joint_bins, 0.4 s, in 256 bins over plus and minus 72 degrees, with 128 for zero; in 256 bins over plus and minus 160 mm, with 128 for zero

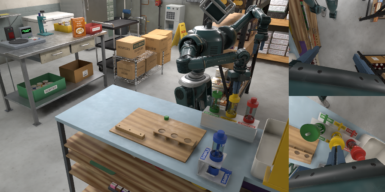R joints 87 62 -74 104 91 -102 79, 445 -309 259, 3 0 -100, 59 81 1, 5. L joints -15 124 40 129 -51 85 -126, 301 248 351, 1 0 -100, -1 100 0, 110. Torso joints 484. Base. Camera 963 -1516 861, -64 61 -47, 69 73 1

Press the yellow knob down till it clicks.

131 127 130 128 130 124 129 18 129 127 128 129 128 129 128 255 128 128 128 128
